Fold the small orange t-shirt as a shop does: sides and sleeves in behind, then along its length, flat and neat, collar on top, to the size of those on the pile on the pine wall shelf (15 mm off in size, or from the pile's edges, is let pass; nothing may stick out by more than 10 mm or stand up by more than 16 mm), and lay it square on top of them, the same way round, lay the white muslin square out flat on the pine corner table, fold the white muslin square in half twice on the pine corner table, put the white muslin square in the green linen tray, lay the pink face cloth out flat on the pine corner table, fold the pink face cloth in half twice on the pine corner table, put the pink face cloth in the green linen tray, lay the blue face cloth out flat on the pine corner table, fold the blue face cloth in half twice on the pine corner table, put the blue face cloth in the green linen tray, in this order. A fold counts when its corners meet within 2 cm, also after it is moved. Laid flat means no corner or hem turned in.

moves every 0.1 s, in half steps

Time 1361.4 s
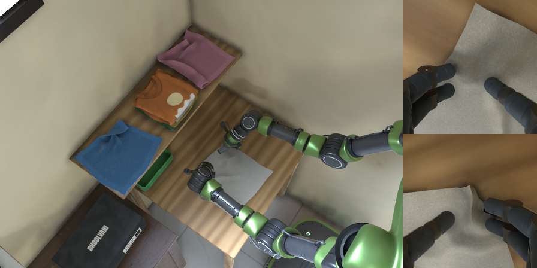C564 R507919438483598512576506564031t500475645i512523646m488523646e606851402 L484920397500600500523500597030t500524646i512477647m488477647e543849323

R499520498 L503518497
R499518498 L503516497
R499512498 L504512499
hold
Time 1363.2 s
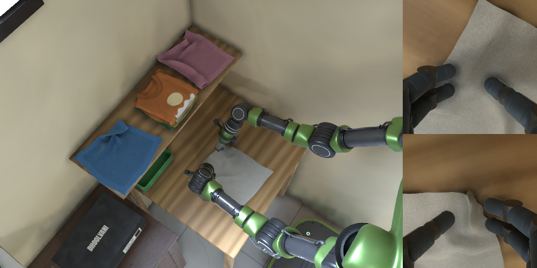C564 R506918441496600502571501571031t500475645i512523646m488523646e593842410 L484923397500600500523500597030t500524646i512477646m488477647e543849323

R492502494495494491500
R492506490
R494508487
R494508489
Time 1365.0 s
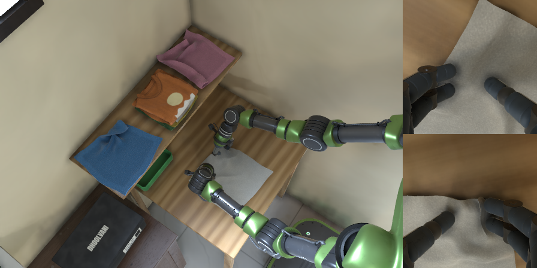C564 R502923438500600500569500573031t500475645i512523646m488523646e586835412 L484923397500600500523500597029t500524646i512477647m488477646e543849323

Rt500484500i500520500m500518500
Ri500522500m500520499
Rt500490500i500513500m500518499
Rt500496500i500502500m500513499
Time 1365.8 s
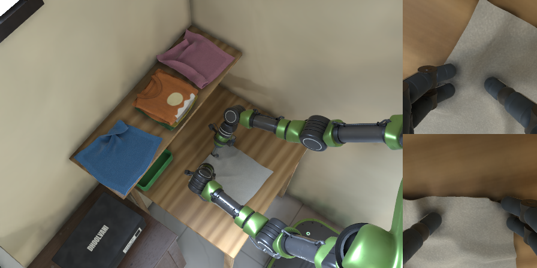C564 R502923438500600500569500573062t500463645i512540646m488544646e586835412 L484923397500600500523500597029t500524646i512477647m488477646e543849323

R508498504t500513498i500491499m500485500
R508498504 Li500498501
R508498504t500491501i500503500m500501500
R508498504
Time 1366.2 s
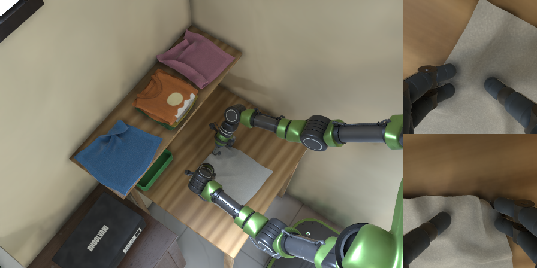C564 R503923439500600500569500573044t500472644i512533646m488533646e586836412 L484923397500600500523500597029t500524646i512477647m488477646e543849323

R508498504m500506501 Li500498500
R508498504
R508500504m500503501
R508500504
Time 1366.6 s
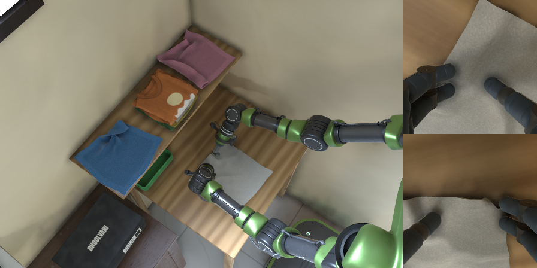C564 R504923439500600500569500573061t500460646i512539646m488538647e587836413 L484923397500600500523500597030t500524646i512477646m488477646e543849323

R508500504
R510500503 Li500498501
R510500503
hold
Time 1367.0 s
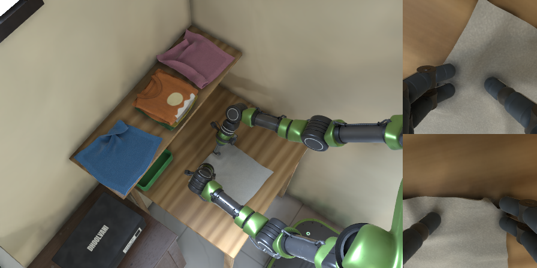C564 R505923440500600500569500573061t500460646i512539646m488538647e588836413 L484923397500600500523500597030t500524646i512477647m488477646e543849323

Rm500503500
R504500501
hold
hold
Li500499501
hold
Rt500499500
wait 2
R502490499 L502490499
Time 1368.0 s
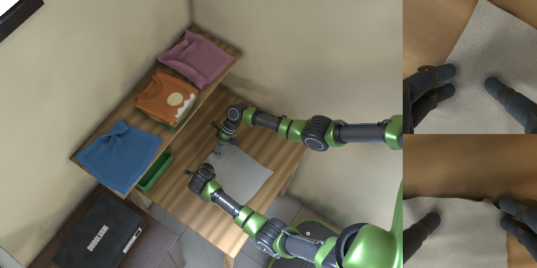C564 R505923440500600500569500573062t500460646i512539646m488539646e588837413 L484923397500600500523500597030t500524646i512477647m488477647e543849323

R502480499 L502480499
R502468499m500501501 L502470499i500499500
R502462499m500499500 L502462499i500500499
R504458499m500498500 L502460499i500501499
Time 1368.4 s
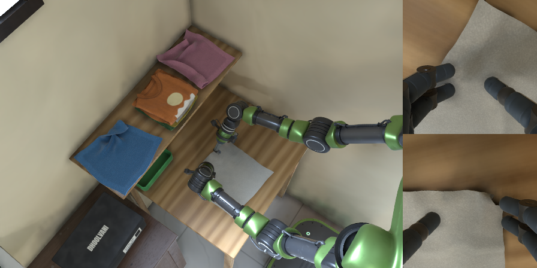C564 R505919441500600500569500573063t500460646i512539646m488541647e590838412 L484919397500600500523500597030t500524646i512476647m488477647e544849323

R504460499 L501460497
R502468499 L502470499
hold
L502492499
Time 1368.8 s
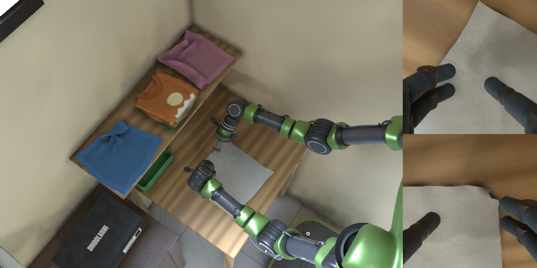C564 R505915441500600500569500573062t500460646i512539646m488540647e591840411 L484915397500600500523500597030t500524646i512477647m488477647e544849322

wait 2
R503498497
hold
R504498499
R508498499 L506498500 B502501500
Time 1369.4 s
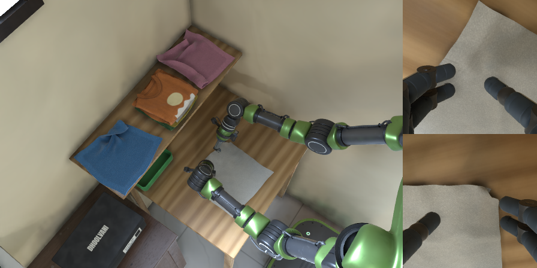C564 R505915440500600500569500573062t500460646i512539646m488539647e591840411 L484915397500600500523500597030t500524646i512477647m488477647e544849322

R513498500 L513498500 B504503500
R519500500 L519500500 B506505500
R523500500 L523500500 B508507500
R529498499 L530500500 B509508500
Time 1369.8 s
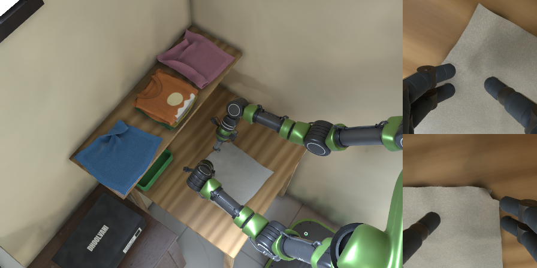C564 R504915441499600500569500573062t500460646i512539646m488539647e590842410 L483915397500600500523500597030t500524646i512477647m488477647e543850322

R534498499 L534498501 B510509500
R538498500 L538498500 B511509500
R543498502 L542498500 B512509500
R543498502 L541498503 B512510500
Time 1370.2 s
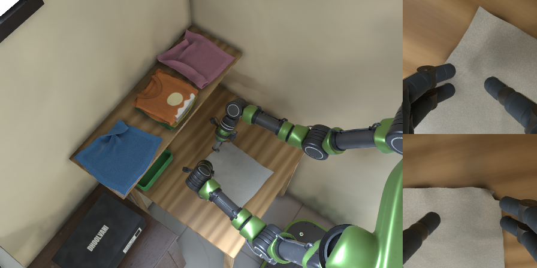C564 R504914440499600500569500573062t500460646i512539646m488539647e589846408 L483914397500600500523500597030t500524646i512477647m488477647e541852319

R543500502 L543500502 B512510500
R539498502 L540498501 B511509500
R536498500 L536498500 B510508500
R534498501 L534498501 B508507500
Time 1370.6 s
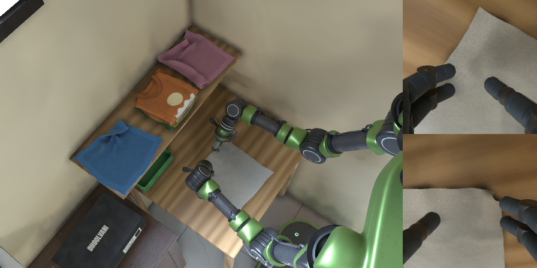C564 R504915440500600500569500573062t500460646i512539646m488539647e588849406 L482915397500600500523500597030t500524646i512477647m488477647e538854317

R530498500 L530498500 B507506500
R523498500 L523498500 B505504500
R517498501 L517498501
hold
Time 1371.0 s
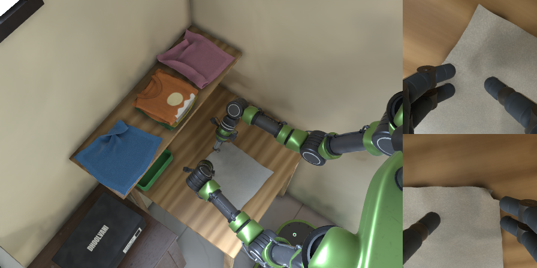C564 R505915441500600500569500573062t500460646i512539646m488539647e589851405 L483915397500600500523500597030t500524646i512477647m488477647e538855316

R506498500 L506498500
hold
hold
hold
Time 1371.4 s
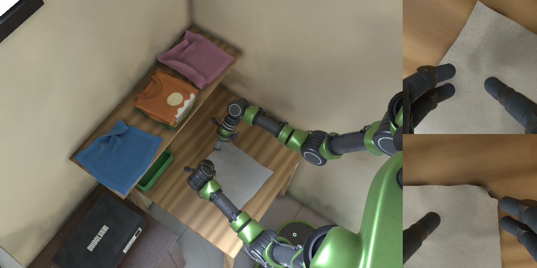C564 R505915441500600500569500573062t500460646i512539646m488539647e589851405 L484915397500600500523500597030t500524646i512477647m488477647e538855316

hold
hold
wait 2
R502500499e497490503 L502500499e497492503
Re495480504 Le497482503
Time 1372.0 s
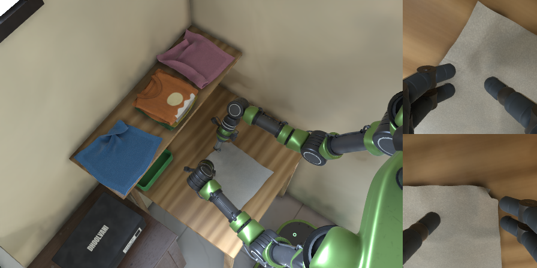C564 R505915441500600500569500573062t500460646i512539646m488539647e589851405 L484915397500600500523500597030t500524646i512477647m488477647e538855316

Re493468504 Le495470504
Re491458505 Le496460506
Re491452505 Le496454506
R501498497e489450506 L501498497e494454506
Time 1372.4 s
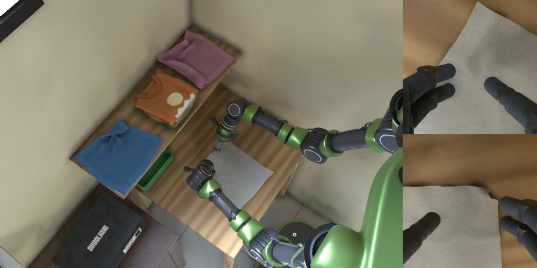C564 R505915441500600500569500573062t500460646i512539646m488539647e588845405 L484915397500600500523500597030t500524646i512477647m488477647e538850316

Re491456505 Le496460506
R501498497 L501498497
hold
hold
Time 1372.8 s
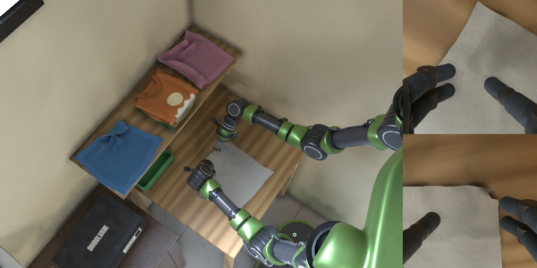C564 R505915441500600500569500573062t500460646i512539646m488539647e587840406 L484915397500600500523500597030t500524646i512477647m488477647e537845316

hold
R504500499500492500500t500503500i500497500m500497500 L511498488500504500500t500496500i500503500m500503500
R506500498500482500500t500512500i500488500m500488500 L520498478500508500500t500495500i500505500m500505500
R506502498500476500500m500488500 L530498471500510500500t500495500
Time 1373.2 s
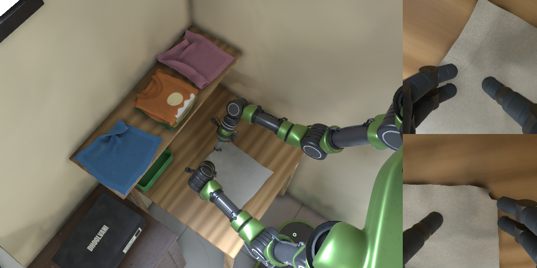C564 R505915441500600500565500576051t500465646i512533647m488534647e587840406 L485915396500600500525500597023t500521646i512480647m488480647e538846315

R507502496500472500500t500512500i500488500m500488500 L531498468500512500500t500495500i500505500m500505500
R505502496500472500500t500512500i500488500m500487500 L535498465500512500500t500495500i500505500m500505500
R507502496500472500500t500512500i500488500m500487500 L533498466500514500500t500499500i500501500m500501500
R506502498500472500500t500504499i500497500m500497499 L535498465500514500500t500493498i500505499m500505499
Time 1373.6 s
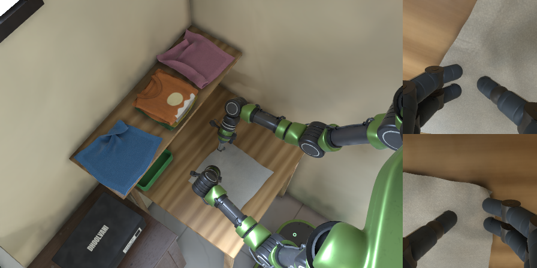C564 R506916440500600500553500585023t500479646i512520647m488520647e585838407 L490914391500600500532500595015t500516646i512484647m488484647e542848311

R508504497500472500500t500514495i500489497m500489496 L533498468500514500500t500499500i500502500m500502500
R506502498500472500500t500503499i500498499m500497499 L535500465500512500500t500494498i500504499m500504499
R505502496500472500500t500513496i500490497m500489497 L533498468500512500500t500491496i500507497m500507497
R507502496500472500500t500497503i500500502m500501502 L533498466500512500500t500502500i500500501m500499500
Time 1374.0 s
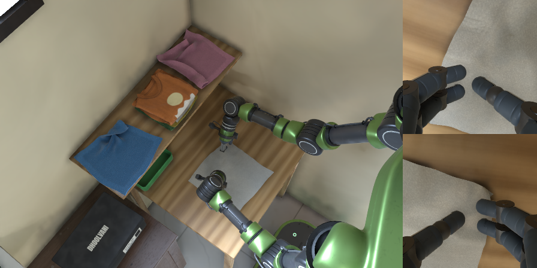C564 R507916440500600500539500592008t500488643i512513645m488513645e583837409 L496914385500600500538500592002t500509643i512489645m488489645e547850306

R507504496500470500500t500504499i500497499m500498499 L533498466500512500500t500504502i500498501m500498501
R505502496500470500500t500511495i500490497m500492497 L533500466500512500500
R505502496500470500500t500496501i500502501m500502501 L533500466500514500500
R507502496500472500500 L533498468500514500500
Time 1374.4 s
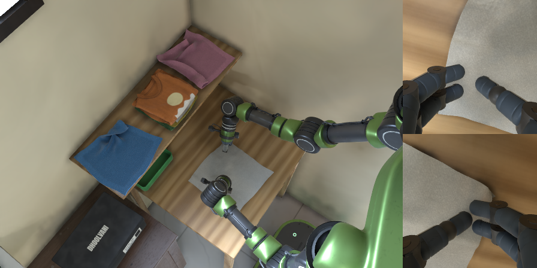C564 R508917440500600500524500597002t500491642i512510645m488510644e581835410 L500914380500600500545500589011t500515646i512486646m488486646e551851301

R507504496500472500500 L535498465499514498500
R506502498502472499500 L533498468500512500500
R508504497500474500500 L535500465500512500500
R506510498500480500500 L533498468500512500500
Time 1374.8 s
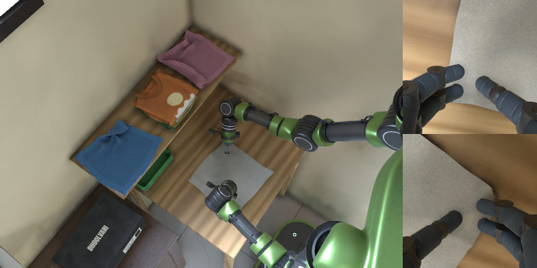C564 R508918440500600500509500600015t500483645i512515647m488515646e578833411 L506914375500600500551500586011t500515646i512486646m488486646e555852297

R506516498 L535500465500514500500
R501514497 L533498466500512500500
R501508497 L531500468500512500500
L524498477
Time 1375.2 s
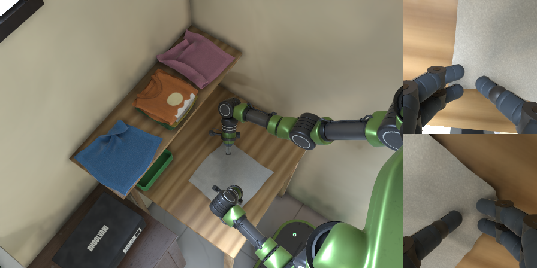C564 R509920439500600500506500600015t500483645i512515647m488515646e576831413 L510914371500600500556500583011t500515646i512486646m488486646e559852292

hold
L506498494
hold
hold
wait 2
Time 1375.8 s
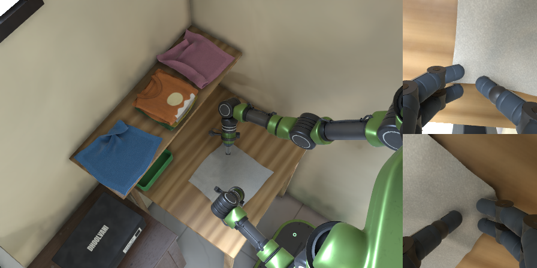C564 R508920439500600500506500600015t500483645i512515647m488515646e576831413 L512914369500600500557500582011t500515646i512486646m488486646e560852291

R504502499
R502506499
R502510499
R502510499
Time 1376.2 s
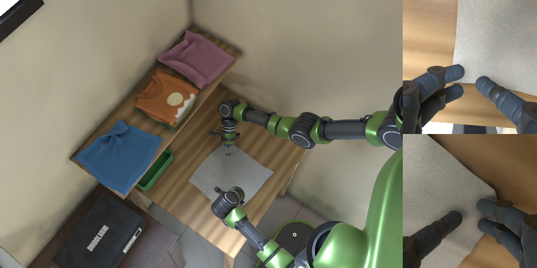C564 R509922440500600500506500600015t500483645i512515647m488515646e576831413 L512914369500600500557500582011t500515646i512486646m488486646e560852291

R501510497
R501510497
hold
hold
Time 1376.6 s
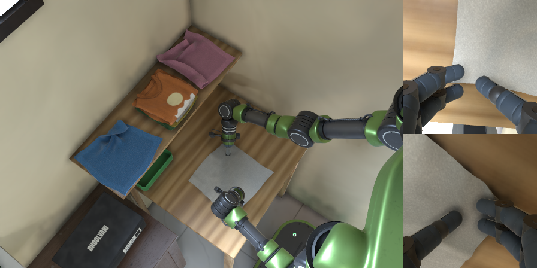C564 R508923440500600500506500600015t500483645i512515647m488515646e575830414 L512914369500600500557500582011t500515646i512486646m488486646e560852291

R504500499
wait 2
Rt500491500i500511500m500511500
Rt500483500i500522499m500522500
Rt500478500i500528499m500528499
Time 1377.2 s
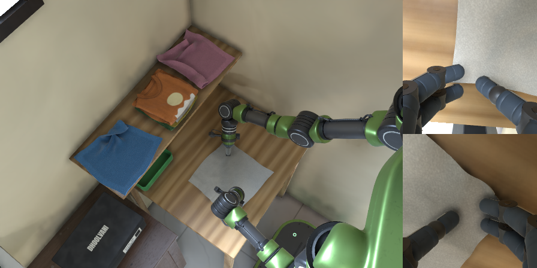C564 R509923439500600500506500600027t500477645i512522646m488521646e575830414 L512914369500600500557500582011t500515646i512486646m488486646e560852291

Rt500480500i500525499m500526499
Rt500488500i500518499m500520499
Rt500495500i500509499
Rt500506500i500497501m500497501
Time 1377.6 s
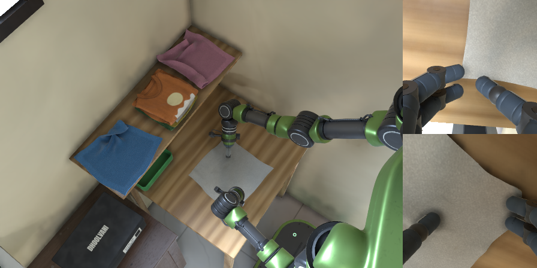C564 R509923440500600500506500600070t500460645i512546645m488546645e575830414 L512914369500600500557500582011t500515646i512486646m488486646e560852291

R501498502t500518497i500483500m500482500
R501498504t500530492i500473497m500471497
R502500506t500531489i500472495m500471495
R502498506t500520493i500480496m500479496
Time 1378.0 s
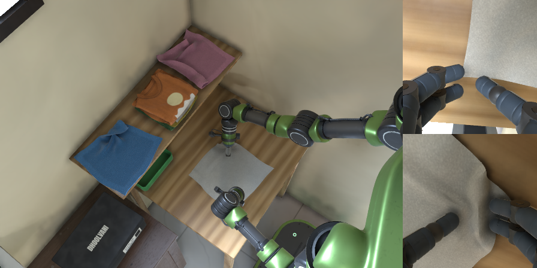C564 R509924440500600500506500600021t500485639i512524643m488523643e574829414 L512914369500600500557500582011t500515646i512486646m488486646e560852291

R502498506t500507500i500490499m500490499
R502496506t500473510i500516505m500517505
R502498506t500469509i500521505m500522505
R502498506
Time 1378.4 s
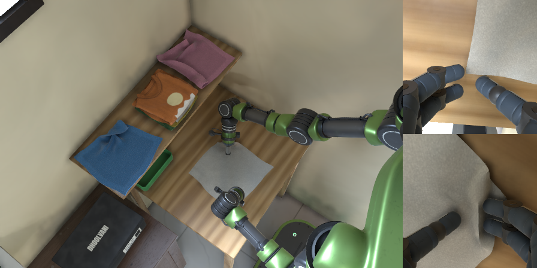C564 R509923441500600500506500600034t500475645i512526646m488525646e573828415 L512914369500600500557500582011t500515646i512486646m488486646e560852291

R504498505m500512501
R504500505i500506500m500508500
R504500505i500505500m500506500
R503500508m500505500
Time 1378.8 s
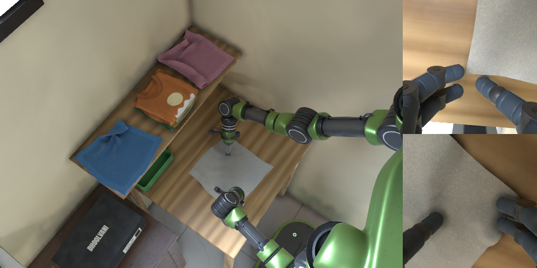C564 R509923442500600500506500600056t500463645i512536646m488536646e573827416 L512914369500600500557500582011t500515646i512486646m488486646e560852291

R504500507
R504500507m500503501
R504500505m500502501e487480513
R504500505i500501501m500501501
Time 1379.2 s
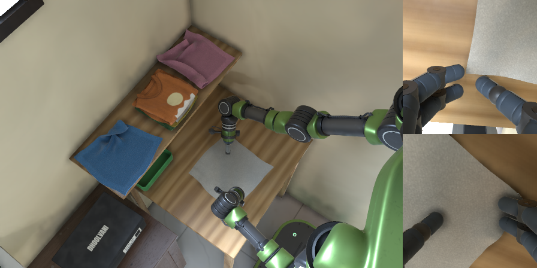C564 R508923443500600500506500600058t500463645i512537646m488538646e572826417 L512914369500600500557500582011t500515646i512486646m488486646e560852291

R504500505
R504500505m500501501 L502500499
Rm500501501
Ri500501500
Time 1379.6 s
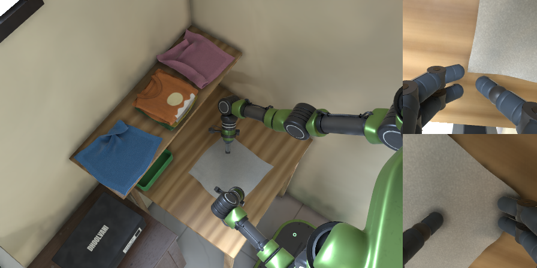C564 R508923444500600500506500600057t500463645i512537647m488537647e571824419 L512914369500600500557500582011t500515646i512486646m488486646e560852291

Rm500501500
hold
hold
R504492499i500500501m500501501
R504482499
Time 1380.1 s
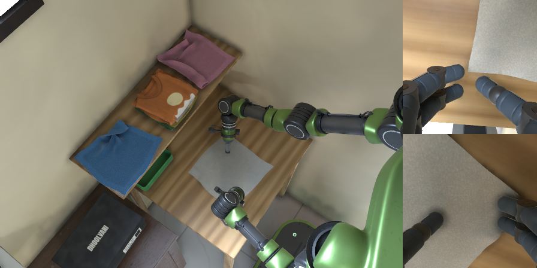C564 R509923445500600500506500600057t500463645i512537647m488537647e571824419 L512914369500600500557500582011t500515646i512486646m488486646e560852291

R504474499
R503470497500502500500i500499499m500499499
R506472494500506500500i500499499
R511474488500512500500
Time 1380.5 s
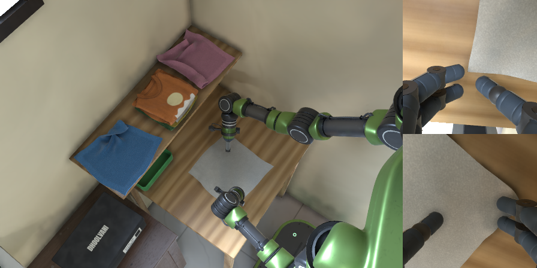C564 R509919444500600500507500600056t500463645i512536647m488536646e574828416 L512914369500600500557500582011t500515646i512486646m488486646e560852291

R512478485500518500500
R514478485500520500500
R513478483500522500500
R513480483500520500500
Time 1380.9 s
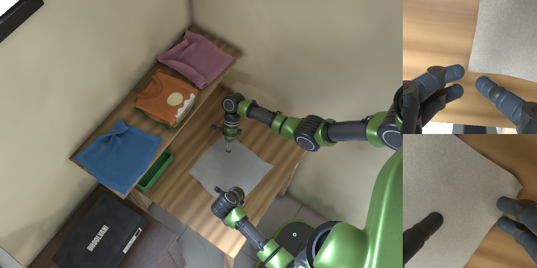C564 R511916442500600500518500598056t500463645i512536647m488536646e581834412 L512914369500600500557500582011t500515646i512486646m488486646e560852291

R510486486
R506490492500508500500
hold
hold
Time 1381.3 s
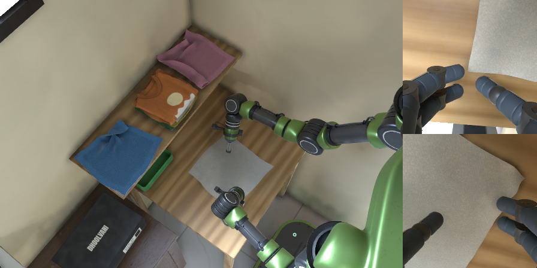C564 R511914441500600500523500597056t500463645i512536647m488536646e584837410 L512914369500600500557500582011t500515646i512486646m488486646e560852291

hold
hold
R519500487500508500500t500508500i500492500m500492500 L501500504500504500500
R537500477500516500500t500512500i500488500m500488500 L501502510500506500500
R552500467500522500500t500512500i500488500 L501502516500508500500
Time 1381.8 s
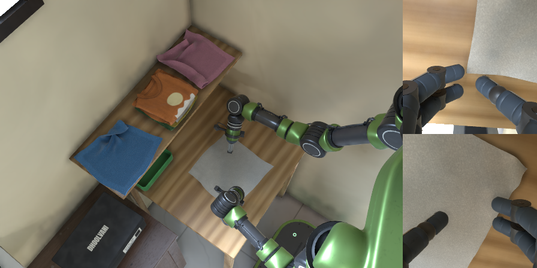C564 R514915439500600500528500596041t500471645i512528647m488529646e586839408 L512915370500600500559500581011t500515646i512486646m488486646e560852292

R555498464500526500500t500512500i500488500m500488500 L502502518500510500500
R557498464500526500500t500511500i500488500m500489500 L500502519500510500500
R557500464500526500500t500503499i500497499m500498500 L500504519500510500500
R557500464500526500500t500513495i500489496m500490497 L500504519500510500500
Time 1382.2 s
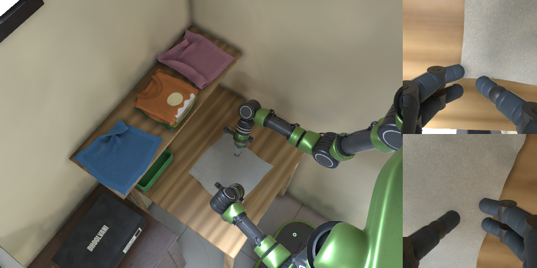C564 R523914434500600500541500591021t500481645i512518646m488520646e598845400 L512915373500600500563500578011t500515646i512486646m488486646e557852294

R557500464500526500500t500503500i500497500m500496500 L500504519500508500500
R557500464500526500500t500510497i500492498m500491498 L501506516500508500500
R557500464500526500500t500497503i500502502m500501502 L501506515
R557500462500526500500t500504499i500497499m500496499 L499508511
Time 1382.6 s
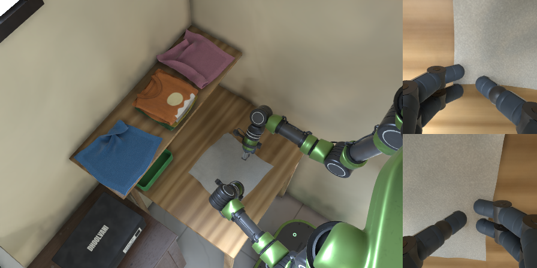C564 R532915428500600500553500585009t500487644i512513645m488514646e609849392 L511916376500600500566500575011t500515646i512486646m488486646e555851297

R557500464500526500500t500512495i500490497m500490497 L501508508
R555502464500524500500t500497501i500502501m500501501 L500510506
R554506465500522500500i500504502 L501510504
R548512467500516500500 L501512504
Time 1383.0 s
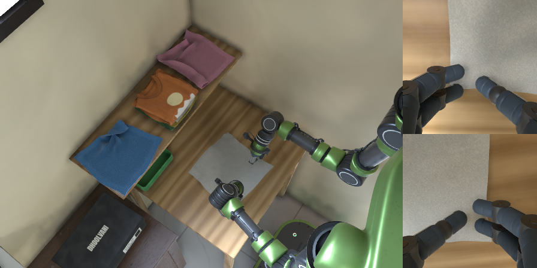C564 R540915423500600500564500577010t500486644i512513646m488513646e619851385 L511918377500600500566500575011t500515646i512486646m488486646e554851298

R543520471500512500500 L499512504
R539526472 L499512504
R534530476 L499512504
R523528482 L501512504
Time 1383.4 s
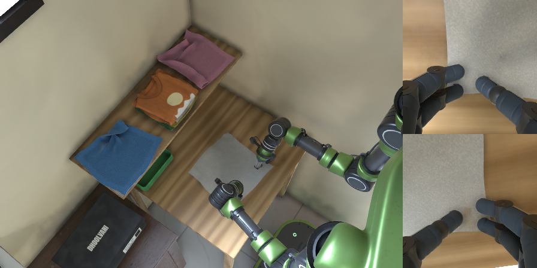C564 R546919419500600500567500574014t500484645i512515647m488515647e625852380 L511920378500600500566500575011t500515646i512486646m488486646e554851299

R513524489 L501514502
R507520496 L502516499
R503518497 L502516499
R502512499
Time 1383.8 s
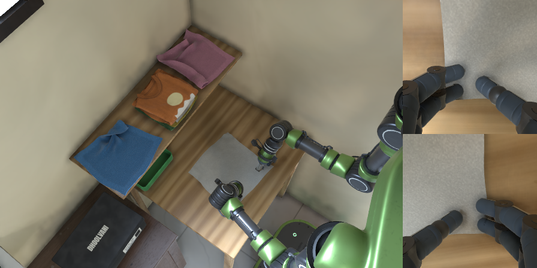C564 R547923418500600500567500574014t500484645i512515647m488515647e626852379 L511923378500600500566500575011t500515646i512486646m488486646e553851299

L502506499
R500502500
hold
hold
R506502492 L507500489
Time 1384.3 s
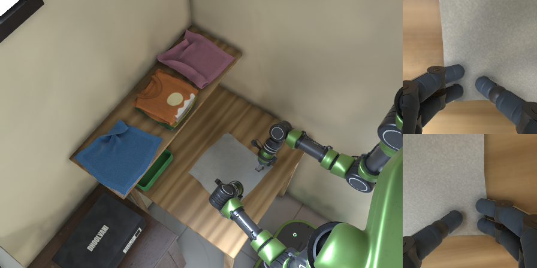C564 R547923418500600500567500574014t500484645i512515646m488515647e626852379 L511923378500600500566500575011t500515646i512486646m488486646e553851300

R511502483500498500500 L514500480500498500500t500501500
R516502478500496500500 L520500472
R518502473m500501500 L523500469500496500500
R520502472500496500500 L525500468500496500500
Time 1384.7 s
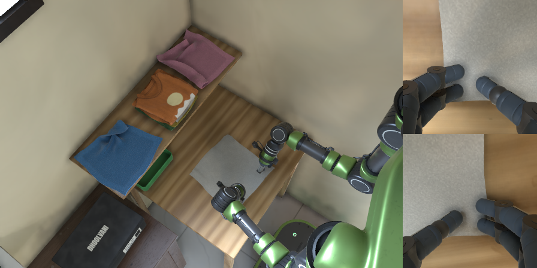C564 R549923416500600500566500575014t500484645i512515646m488514646e628852378 L514923375500600500566500575012t500515645i512486646m488486646e556851296

R520502472500496500500 L523500469500496500500
R520502472500494500500 L523500469500496500500
R520502472t500500501 L523500469500496500500
R520500472500496500500 L525500468500496500500
